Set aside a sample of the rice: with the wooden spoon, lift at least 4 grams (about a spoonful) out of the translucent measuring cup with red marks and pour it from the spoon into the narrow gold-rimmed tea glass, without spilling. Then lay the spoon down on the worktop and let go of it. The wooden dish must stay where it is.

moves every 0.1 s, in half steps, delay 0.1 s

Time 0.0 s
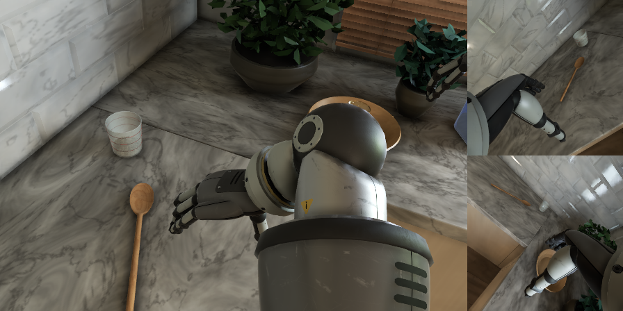C543 R600594392500600500409500540081t513490603i518589604m503590605r489590602l476588586e667493358 L502598327500600500591500459080t513510603i518411604m503411605r489410602l476412586e523579241

hold
R500500502
R497500505500502502500
R491498512500502508500
R485496519501504513500
R479494528500506516500
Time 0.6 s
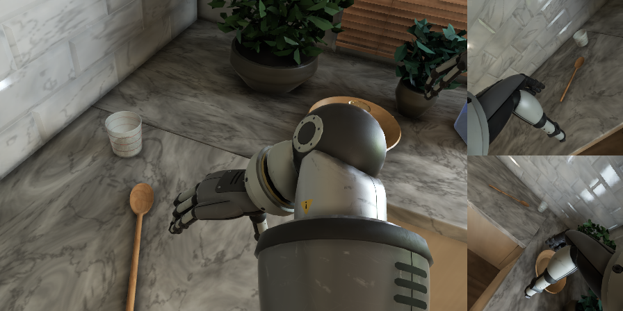C543 R598594393497600500409498541081t513490603i518589604m503590605r489590602l476588586e668494359 L502598326500600500591500459080t513510603i518411604m503411605r489410602l476412586e523579241

R473492537499510520500
R469492544498512526500
R466492552500512529500
R464492559499514531500
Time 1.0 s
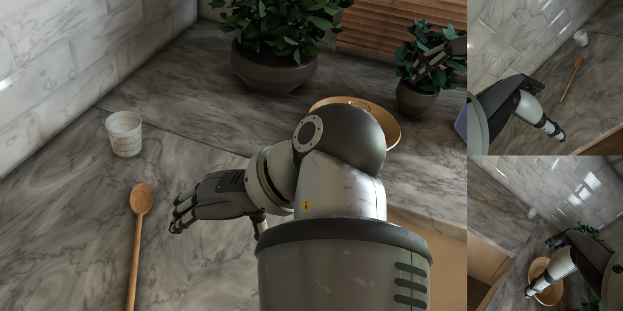C543 R591592403479598500415482548081t513490603i518589604m503590605r489590602l476588586e674504367 L502598326500600500591500459080t513510603i518411604m503411605r489410602l476412586e523579241

R462492565499518533500e527574543
R460496569498522534500
R459500573496524534500
R456504574494524534500e508598545
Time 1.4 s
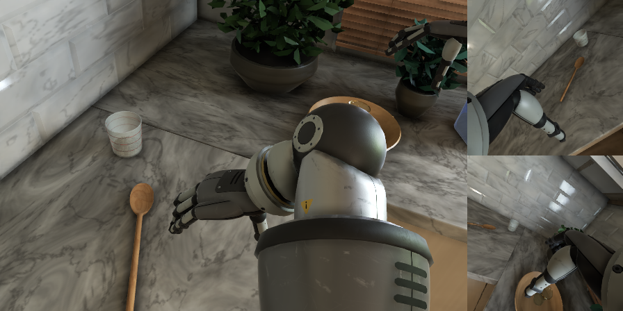C543 R583591415459591503427465558081t513490603i518589604m503590605r489590602l476588586e678517374 L502598327500600500591500459080t513510603i518411604m503411605r489410602l476412586e523579241

R452510573492524533500
R449520570491526531500e486606542
R444526565489528528500e473608539
R438532556486526526500e457604535
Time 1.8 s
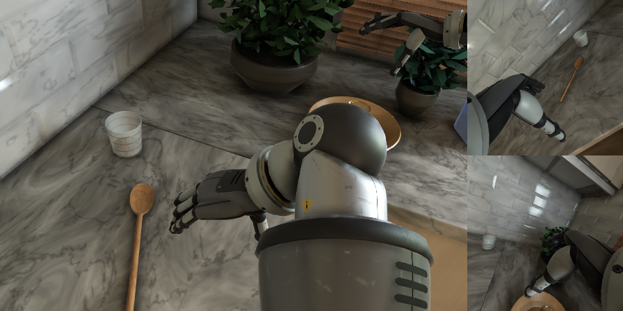C543 R573593432439579508450453573081t513490603i518589604m503590605r489590602l476588586e677539384 L502598327500600500591500459080t513510603i518411604m503411605r489410602l476412586e523579241

R430538547484526523500
R424542538481524518500
R417544524478520514500e424588518
R409544510479518512500e413576513
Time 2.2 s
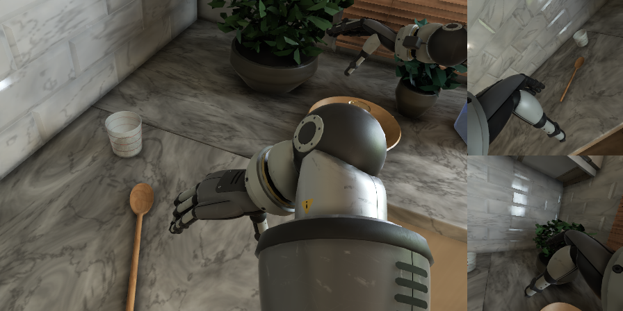C543 R557601443428568512473457586081t513490603i518589604m503590605r489590602l476588586e666561390 L502598327500600500591500459080t513510603i518411604m503411605r489410602l476412586e523579241

R402542496480516508500
R399540483479512503500
R400536473477508501500
R400530463477504501500
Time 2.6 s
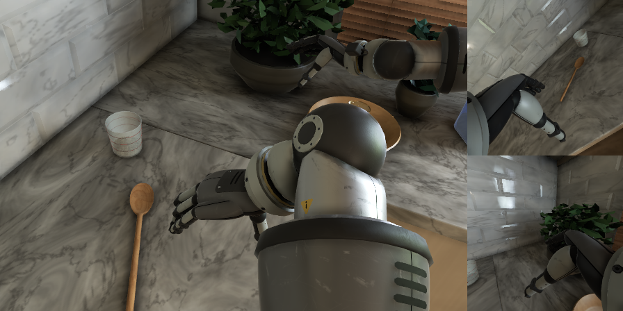C543 R536610443425566509486471595081t513490603i518589604m503590605r489590602l476588586e646576392 L502598327500600500591500459080t513510603i518411604m503411605r489410602l476412586e523579241

R404522455480502499500
R409516448482500496500
R416512446484498496500
R424508448486498497500
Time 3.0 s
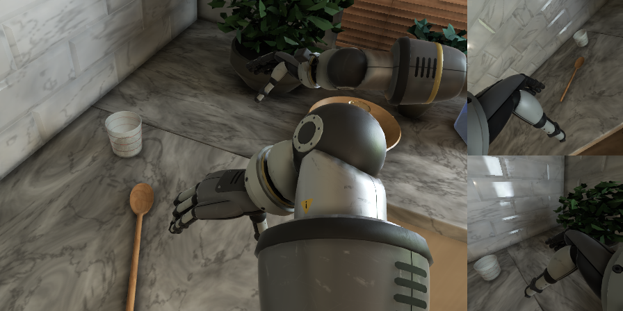C543 R514616433426567499487487598081t513490603i518589604m503590605r489590602l476588586e626583389 L502598327500600500591500459080t513510603i518411604m503411605r489410602l476412586e523579241

R435504450489496495500
R447500455491496496500
R456498461493496496500
R468498470493498496500
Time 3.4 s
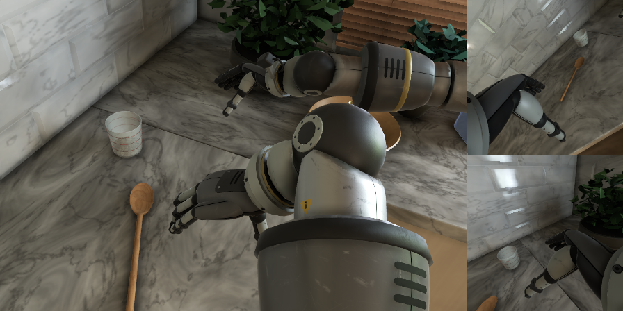C543 R499617422428569491484496599081t513490603i518589604m503590605r489590602l476588586e612585384 L502598327500600500591500459080t513510603i518411604m503411605r489410602l476412586e523579241

R478498481496498499500
R490500490
hold
hold
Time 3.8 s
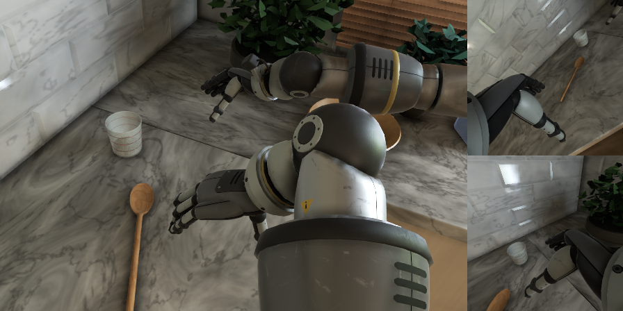C543 R494617417429569488482500598081t513490603i518589604m503590605r489590602l476588586e607585382 L502598327500600500591500459080t513510603i518411604m503411605r489410602l476412586e523579241

hold
R500500500
R500498500 L500498500
Re501500506 Le498504502
Re502504509 Le495508503
Re502510509 L500500500e493512505
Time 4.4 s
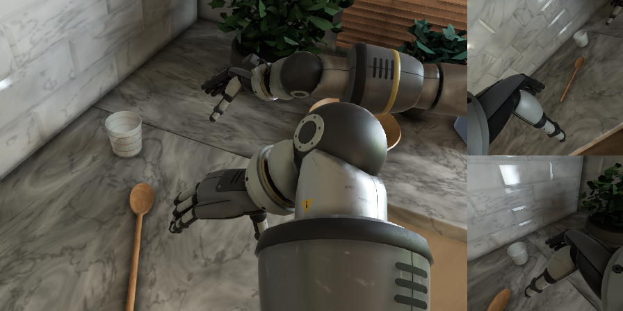C543 R494617417429569488483500598081t513490603i518589604m503590605r489590602l476588586e607585383 L502598326500600500591500459080t513510603i518411604m503411605r489410602l476412586e523580241

Re502514509 Le493512505
R500496500e502516511 Le490514506
Re501518513 L500496500e488514508
R500498500e503522515 Le486518509
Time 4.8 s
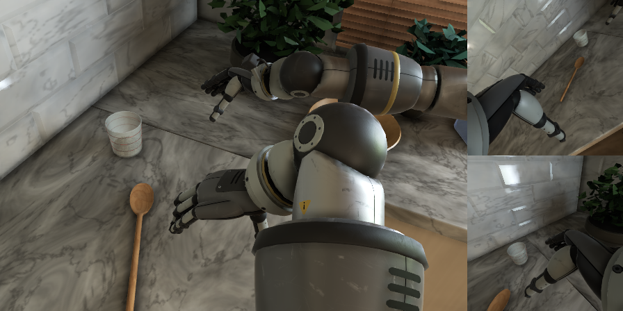C543 R494616417429569488482499598081t513490603i518589604m503590605r489590602l476588586e608589385 L502597326500600500591500459080t513510603i518411604m503411605r489410602l476412586e520583243

Re502522517 L500498500e483520511
Re502524517 Le483522511
R500496500e500526516 Le481522512
Re500528518 L500496500e478522514
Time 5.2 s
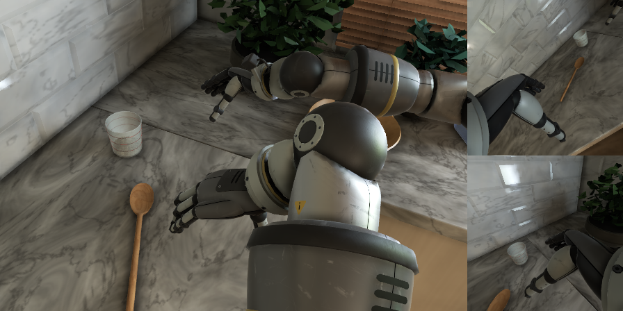C543 R494616417429569488483500598081t513490603i518589604m503590605r489590602l476588586e608593388 L502597326500600500591500459080t513510603i518411604m503411605r489410602l476412586e517587244

Re499530520 Le476524517
R500498500e499530522 Le475526519
Re497530522 Le475526521
Re495530521 Le473520518
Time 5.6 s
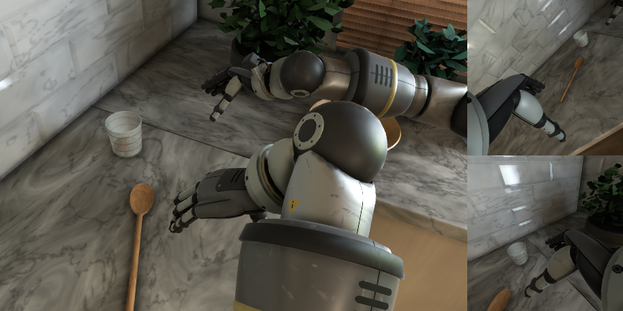C543 R494616417429569488483499598081t513490603i518589604m503590605r489590602l476588586e608601394 L502597327500600500591500459080t513510603i518411604m503411605r489410602l476412586e511594249

Re495530521 Le469508511
Re493530521 Le465490502
Re493530521 Le462480497
Re491532521 Le464480498
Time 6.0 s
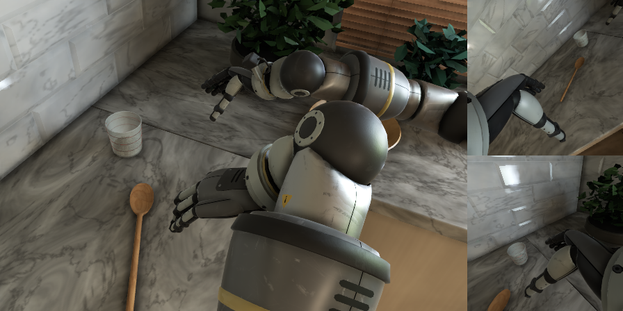C543 R494616417429569488483500598081t513490603i518589604m503590605r489590602l476588586e607606397 L502597326500600500591500459080t513510603i518411604m503411605r489410602l476412586e505594251

R500500500e491532521 Le467484501
R500500500e489530520 Le469486501
Re489530520 L500500500e470488503
R500500500e487530520 Le472490506
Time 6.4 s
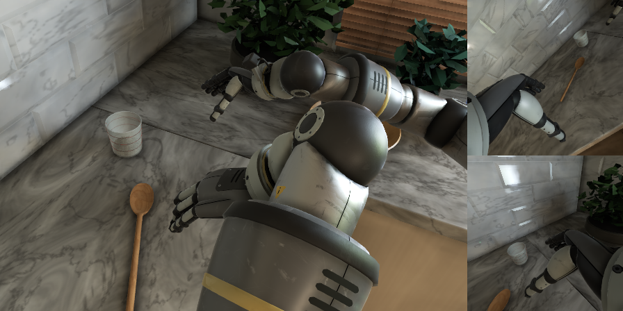C543 R494616417429569488483500598081t513490603i518589604m503590605r489590602l476588586e605613402 L502597326500600500591500459080t513510603i518411604m503411605r489410602l476412586e498590251

R500502500e485532519 Le474494506
Re486530517 L500500500e475496509
R500500500e486526515 Le482496506
R500500500e487520511 L500500500e487496503
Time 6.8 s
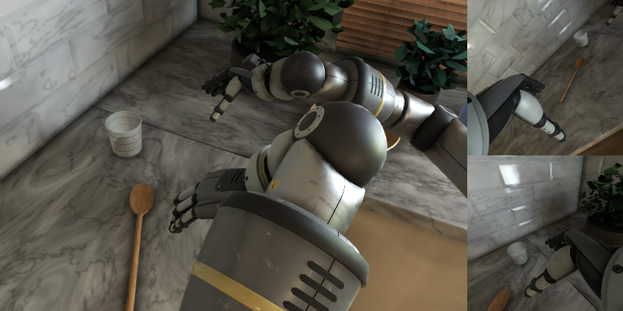C543 R494616417429569488483500598081t513490603i518589604m503590605r489590602l476588586e602620406 L502597326500600500591500459080t513510603i518411604m503411605r489410602l476412586e492589252

R500502500e490516508 Le489496502
Re492514506 L500504500e491500502
Le493502503
R498504500
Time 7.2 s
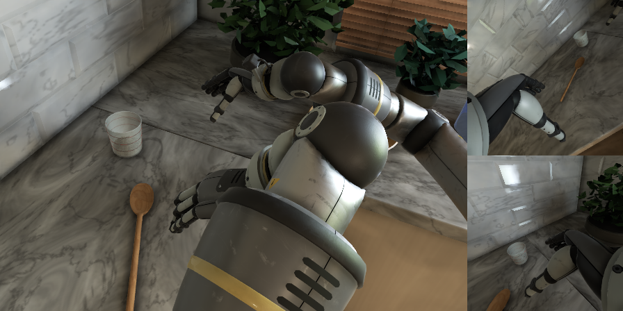C543 R494616417429569488482500598081t513490603i518589604m503590605r489590602l476588586e600624408 L502597326500600500591500459080t513510603i518411604m503411605r489410602l476412586e490588253

hold
R500502500
hold
hold
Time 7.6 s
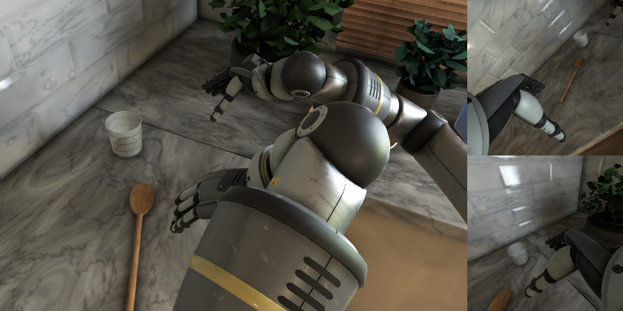C543 R494616417429569488483499598081t513490603i518589604m503590605r489590602l476588586e600624408 L502597326500600500591500459080t513510603i518411604m503411605r489410602l476412586e489588253

hold
hold
R481510512
R459520526497498503500
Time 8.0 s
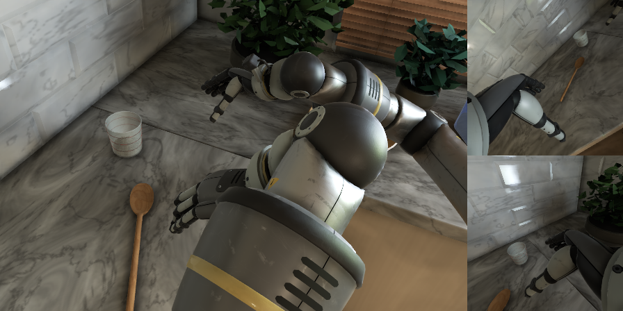C543 R494617417429569488482499598081t513490603i518589604m503590605r489590602l476588586e600624408 L502597326500600500591500459080t513510603i518411604m503411605r489410602l476412586e489588253

R441528536497498505500
R433530542499498506500
R426532545500498508500
R421534550500498508500
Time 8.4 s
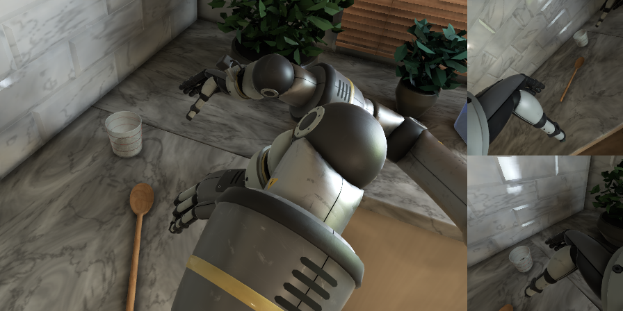C543 R478623427426565485480500598081t513490603i518589604m503590605r489590602l476588586e588629406 L502597326500600500591500459080t513510603i518411604m503411605r489410602l476412586e489588253

R423534548498498508500
R431530542498500508500e442504483
R445524533499500506500
R457518527499500504500
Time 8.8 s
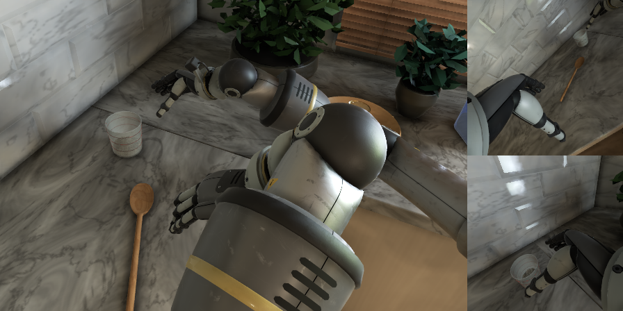C543 R465629435423562483479501598081t513490603i518589604m503590605r489590602l476588586e577631402 L502598326500600500591500459080t513510603i518411604m503411605r489410602l476412586e489589253

R476508515
R493502505502500502500
hold
hold
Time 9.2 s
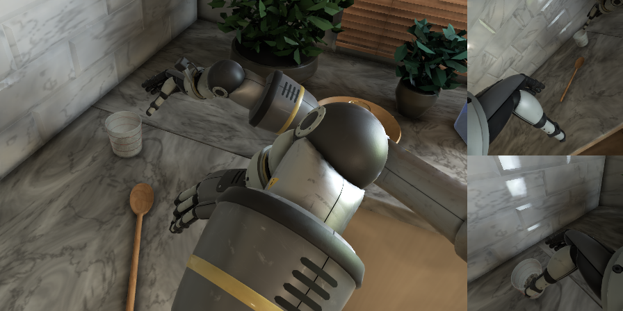C543 R460631438422560483479500598081t513490603i518589604m503590605r489590602l476588586e571630400 L502597326500600500591500459080t513510603i518411604m503411605r489410602l476412586e489589254

hold
hold
R491524496
R477548493
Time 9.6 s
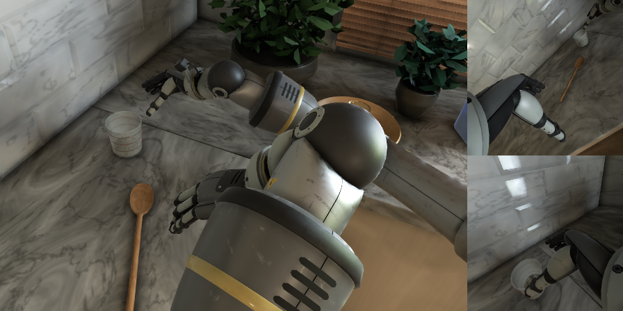C543 R460633438422560483479500598081t513490603i518589604m503590605r489590602l476588586e571631400 L502597326500600500591500459080t513510603i518411604m503411605r489410602l476412586e489589254

R467564490
R463562490
R462554487
R461542489
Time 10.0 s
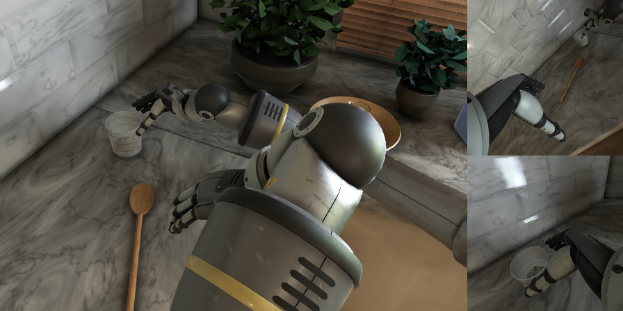C543 R452646435422560483479500598081t513490603i518589604m503590605r489590602l476588586e565636395 L502598327500600500591500459080t513510603i518411604m503411605r489410602l476412586e489589254

R467532492
R475522494
R486510497
hold
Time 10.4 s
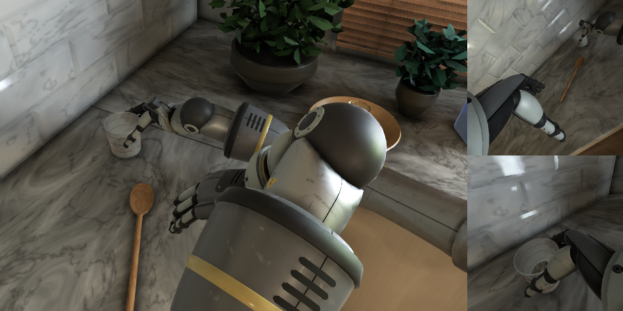C543 R446651434422560483479500598081t513490603i518589604m503590605r489590602l476588586e560636391 L502598327500600500591500459080t513510603i518411604m503411605r489410602l476412586e489589254

R500500500
hold
hold
Rt500502501i500498501m500498500r500498500l500499501
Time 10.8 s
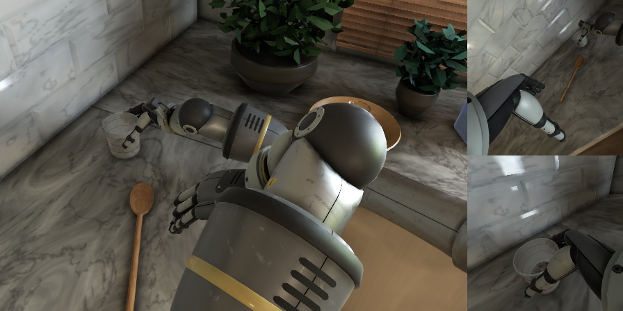C543 R446651434422560483479500598081t513490603i518589604m503589605r489590602l476588586e559636391 L502598326500600500591500459080t513510603i518411604m503411605r489410602l476412586e489589254

Rt500505501i500495501m500495500r500495500l500496502
Rt500508501i500492501m500492500r500492500l500494503
Rt500507501m500495500r500495500l500494503
Rt500506500i500495500m500495500r500495500
Rt500505501i500498501m500499500r500495500l501500500
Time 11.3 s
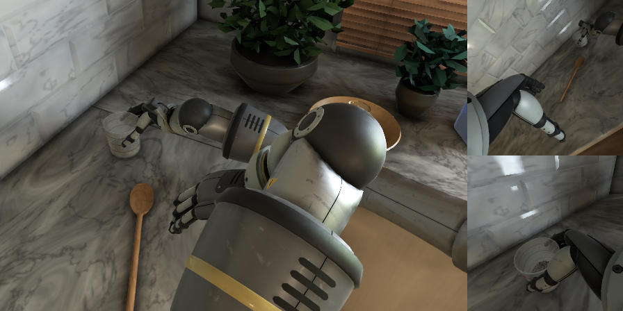C543 R446651434422560483479500598074t513496604i518582605m503583605r490583602l476582589e559636391 L502598326500600500591500459080t513510603i518411604m503411605r489410602l476412586e489589254

R500500500t500518501i500491501m500496500r500495500l500498501
Rt501530500i500484502m500493500l500498501
Rt502533499i499481501m500492500
Rt502533498i499479501m500491500r500498500l500498501
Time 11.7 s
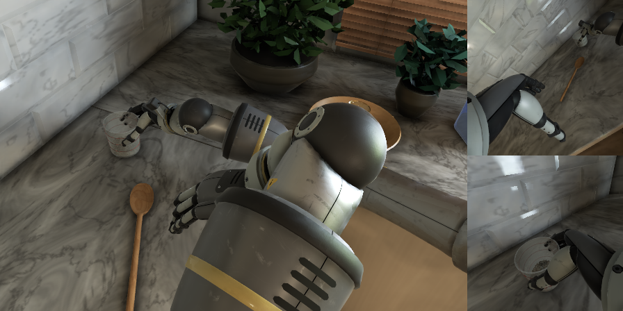C543 R446651434422560483479500598069t512500605i518582605m503580605r490578602l476580590e559636391 L502598326500600500591500459080t513510603i518411604m503411605r489410602l476412586e489589254

Rt502531498r500495500l500498501
hold
hold
hold
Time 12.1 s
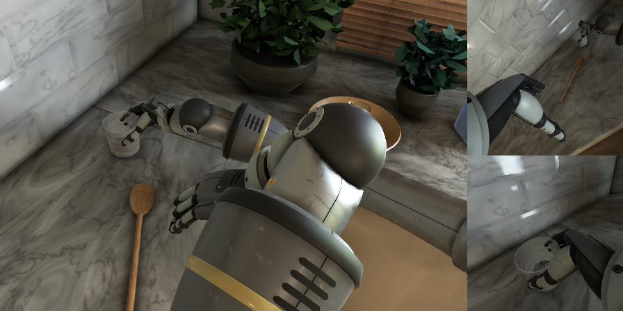C543 R446651434422560483479500598068t513500605i517582605m503580605r489577602l476578591e559636391 L502598326500600500591500459080t513510603i518411604m503411605r489410602l476412586e489589254

R500498500
R500486500
R502470500
R509456496500496500500e511480515
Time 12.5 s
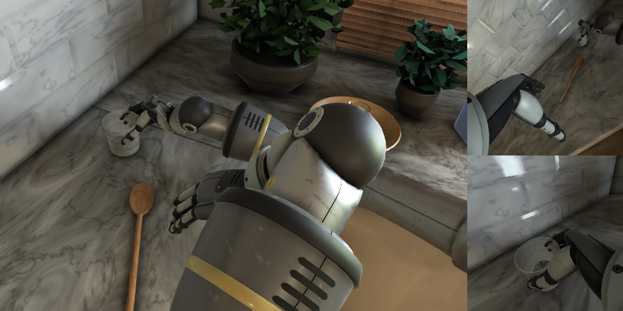C543 R446649434422560483479500598068t513500605i517582605m503580605r489577602l476577591e559636391 L502598327500600500591500459080t513510603i518411604m503411605r489410602l476412586e489589254

R521452490500492500500t501530498i500480501m500493500
R541466483500482500500
R558484472500474500500
R567496468500470500500
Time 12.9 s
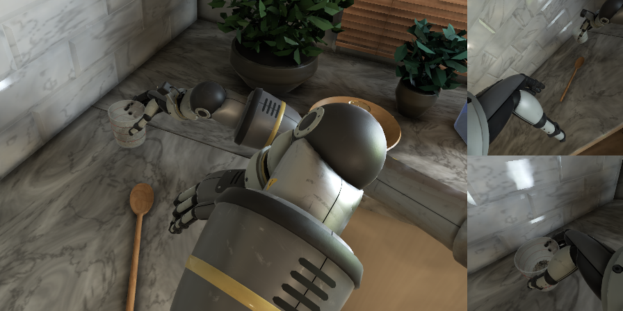C543 R453641431424560476470500595068t513500605i517582605m503580605r489577602l476577591e565634396 L502598326500600500591500459080t513510603i518411604m503411605r489410602l476412586e489589254

R567498466500468500500
R568500464500468500500
R570500465498468500500e576496526
R569500467498466500500
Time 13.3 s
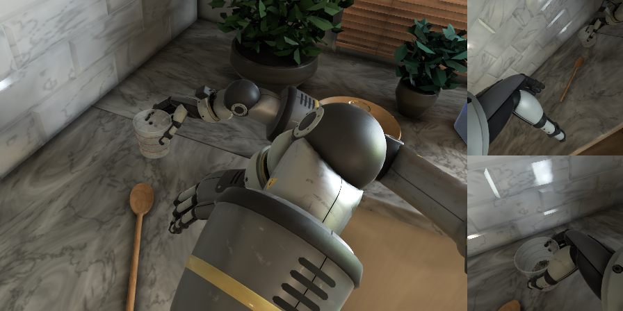C543 R470640421433560457446500584068t513500605i518582605m503580605r489577602l476577591e586636404 L502598327500600500591500459080t513510603i518411604m503411605r489410602l476412586e489589254

R567500466500468500500t500529498i500481501m501493500
R563508467500470500500
R558518472500472500500
R539532482500480502500
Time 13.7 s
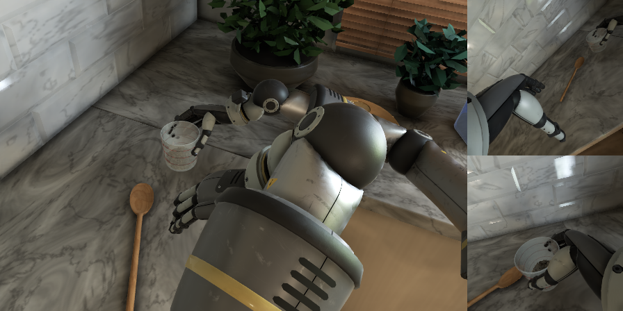C543 R484642414444561443429500570068t512500605i518581605m504580605r489577602l476577591e600636406 L502598326500600500591500459080t513510603i518411604m503411605r489410602l476412586e489589254

R518542492
R505540497498496500500t502528499i499482501
R500528498
R500514500
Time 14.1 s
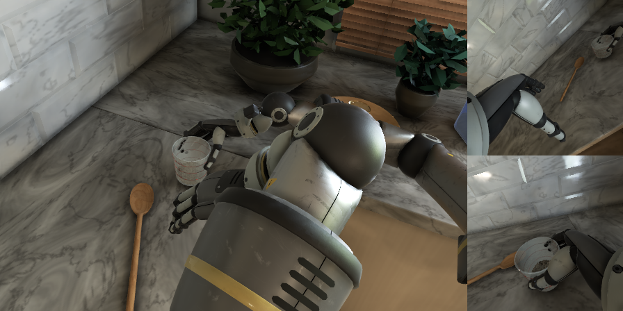C543 R486649413447560440425500567068t512499605i518581605m504580605r489577602l476577591e603638406 L502598327500600500591500459080t513510603i518411604m503411605r489410602l476412586e489589254

Rt502527499
R500500500
hold
Rt501521500i500487501m500495500r500497500
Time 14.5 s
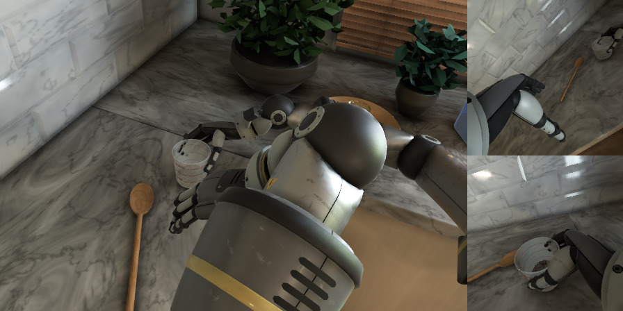C543 R486651412447560440425500567068t512499605i518581605m504579605r489577602l476577591e603638406 L502598326500600500591500459080t513510603i518411604m503411605r489410602l476412586e489589254

R500500500t500507501i500496501m500498500r500499500
Rt500499500i500501500m500501500r500501500
Rl500501500
Ri500501500m500501500r500502500
Rt500500501i500501500m500501500l500502499
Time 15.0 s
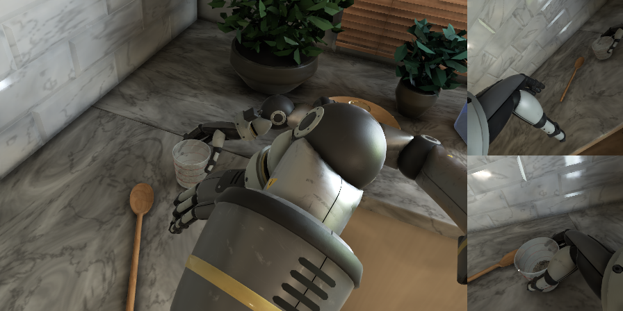C543 R486651412447560440425500567072t512497605i518583605m504581605r489578602l476577591e603639406 L502598326500600500591500459080t513510603i518411604m503411605r489410602l476412586e489589254

Rt500498500i500503500m500503500r500503500l500504498
Rt500494499i500504500m500508500r500508500l500506497
Rt501492498i500504499m500508500r500508500l500510495
Rt501495499i500504499
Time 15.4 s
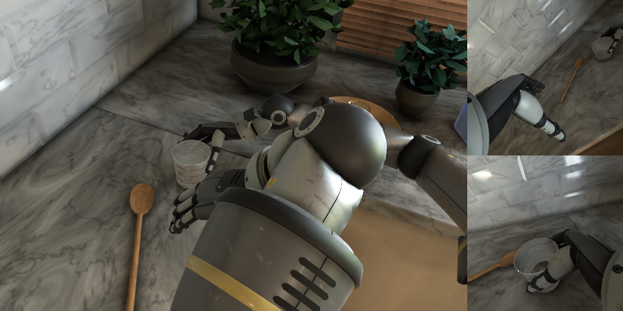C543 R486651412447560440425500567081t512493604i518587605m503586606r489583602l477579590e603638406 L502598326500600500591500459080t513510603i518411604m503411605r489410602l476412586e489589254

Ri500502499r500505500
Rl499504498
hold
hold
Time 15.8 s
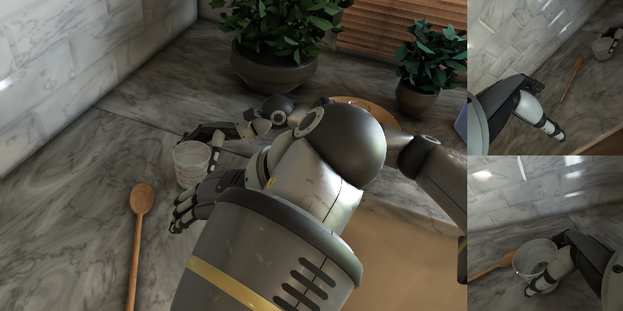C543 R486651412447560440425500567081t513490603i518587605m503589605r489590602l477586587e603638406 L502598326500600500591500459080t513510603i518411604m503411605r489410602l476412586e489589254

hold
Ri500503499
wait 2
R502498502
R508488510
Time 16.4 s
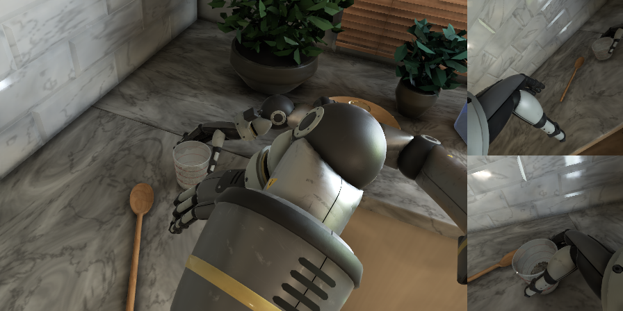C543 R486651412447560440425500567081t513490603i518588605m503589605r489590602l476588586e603639406 L502598326500600500591500459080t513510603i518411604m503411605r489410602l476412586e489589254

R518474521
R526460529
R531450534
R531436536
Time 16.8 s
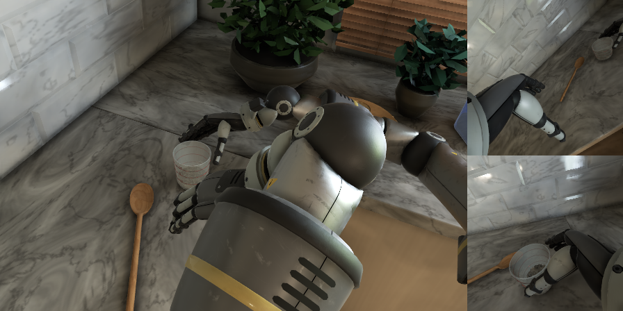C543 R490645416447560440425500567081t513490603i518588605m503589605r489590602l476588586e605636407 L502598326500600500591500459080t513510603i518411604m503411605r489410602l476412586e489589254

R527426533e508466508
R521424525
R516434518
R508460508
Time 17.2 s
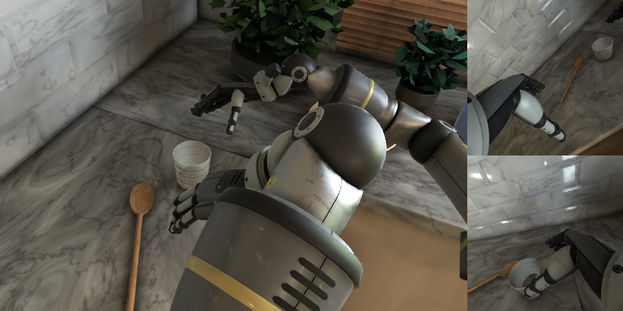C543 R496630423447560440425500567081t513490603i518588605m503589605r489590602l476588586e607630408 L502598326500600500591500459080t513510603i518411604m503411605r489410602l476412586e489589254

hold
hold
hold
R500500500
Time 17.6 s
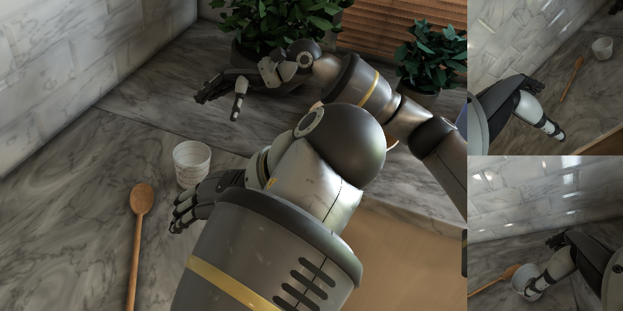C543 R497625424447560440425500567081t513490603i518588605m503589605r489590602l476588586e606628408 L502598327500600500591500459080t513510603i518411604m503411605r489410602l476412586e489589254

hold
R495502493504498499500t500507501i500497501m500497500r500497500l500498501
R486508480511494496500t500511501i500493501m500493500r500493500l500495503
R477512466515488495500t500513501i500490501m500490500r500490500l501493504
R471514456520484494500t499508500i500491500m500489500r500489500l501493503
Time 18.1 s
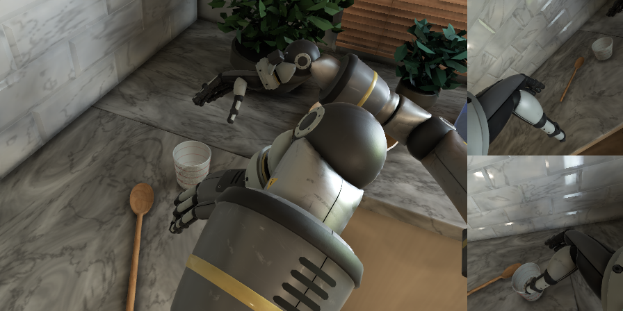C543 R495626422450564442423498564074t513498605i517583606m504585605r489585602l476585588e604629408 L502598326500600500591500459080t513510603i518411604m503411605r489410602l476412586e489589254

R468518450524480493500t499505500m500490500r500490500l501492503
R465520445527478492500t500504500i500495499m500495500r500495500l500498501
R462520442527478492500i500498500m500496500r500496500l500498501
R460522440527478492500t500502500i500501500m499500500l500498501
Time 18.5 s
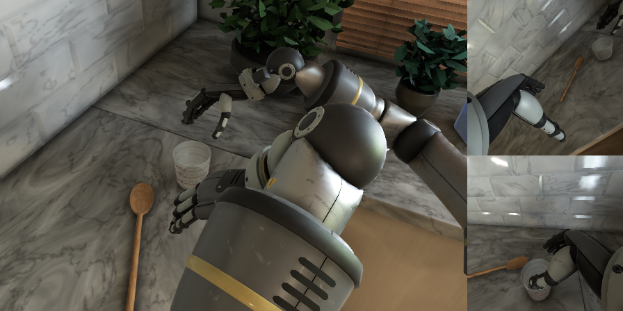C543 R489630412461575447415493552058t512504605i517575606m504575605r489575602l477577591e597630408 L502598327500600500591500459080t513510603i518411604m503411605r489410602l476412586e489589254

R462522442527478492500t500507500i500499500m500498500
R462520442528478492500t499500500i500500499m500499500l499500500e453494489
R462522440528480492500t500501500i500501500l500499500
R462520440527480492500t500497500i500499500
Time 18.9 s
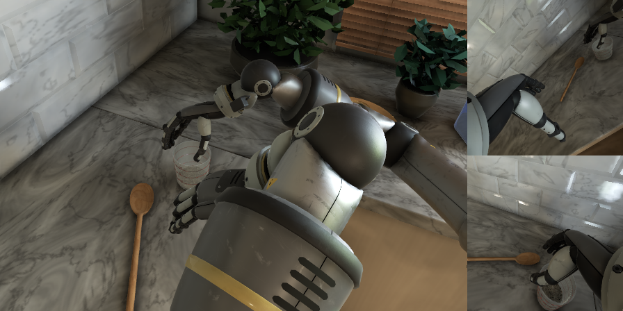C543 R480636398476588460406489533052t513509605i517574605m503573605r489573602l477576592e584630405 L502598327500600500591500459080t513510603i518411604m503411605r489410602l476412586e489589254

R462524440527478492500
R462524440527478492500
R462522440527478492500
R462520440527478492500l499502499
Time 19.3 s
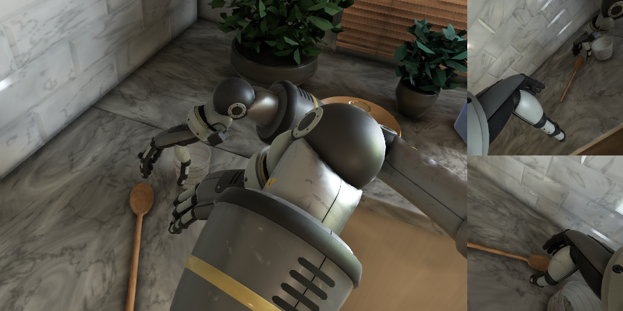C543 R473641387486596474402490517054t513507605i517573606m503573605r489573602l478572592e575630402 L502598327500600500591500459080t513510603i518411604m503411605r489410602l476412586e489589254

R466520443527480492500
R469520448524482493500
R473516457520484494500
R477514464515486495500l500502499e469490483
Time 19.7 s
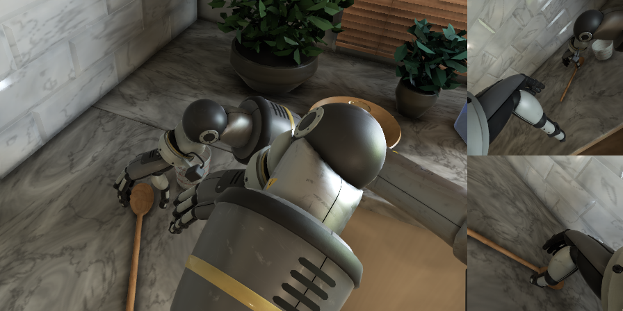C543 R465645375495600492400495500054t513506605i517573606m503573605r489573602l477571593e563629396 L502598326500600500591500459080t513510603i518411604m503411605r489410602l476412586e489589254

R485508476511490498500
R494504490
Rl499504499
R500500500500500500500
